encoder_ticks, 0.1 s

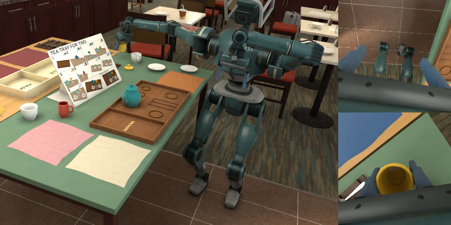R joints 93 125 -90 58 -108 73 -141, -39 -859 92, -10 -39 -92, -97 25 0, 57. L joints 120 28 -94 99 -62 96 -109, 408 83 259, 0 0 -100, 0 -100 0, 110. Torso joints 332. Base. Camera 1682 444 810, -77 -40 -49, -49 87 8
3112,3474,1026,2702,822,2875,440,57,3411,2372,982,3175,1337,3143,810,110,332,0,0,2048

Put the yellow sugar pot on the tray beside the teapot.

3096,3529,1057,2840,821,2907,457,52,3409,2373,980,3177,1335,3140,811,110,333,0,0,2048
